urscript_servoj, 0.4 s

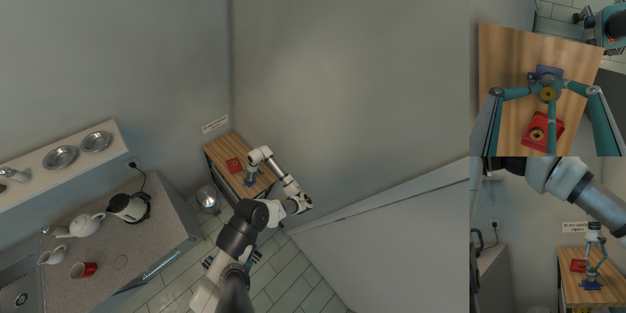R joints -43 35 55 114 -126 101 108, 170 -553 103, 0 0 -100, 65 76 0, 23, tips 0 -17 199, 17 1 198, -10 16 199. Torso joints 548. Base. Camera 5 -70 1197, 28 -44 -85, -85 -53 0
servoj([-0.7479, 0.6181, 0.9568, 1.9821, -2.1946, 1.7686, 1.8797])
rq_move(221)
set_thumb([0.000, -0.017, 0.199])
set_index([0.017, 0.001, 0.198])
set_middle([-0.010, 0.016, 0.199])
set_torso([0.548])
set_base([0.000, 0.000, 0.0000])

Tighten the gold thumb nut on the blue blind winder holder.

servoj([-0.7480, 0.6192, 0.9560, 1.9806, -2.1957, 1.7651, 2.0582])
rq_move(244)
set_thumb([0.000, -0.001, 0.194])
set_index([-0.007, 0.009, 0.192])
set_middle([-0.001, -0.013, 0.191])
set_base([0.000, 0.000, -0.0001])
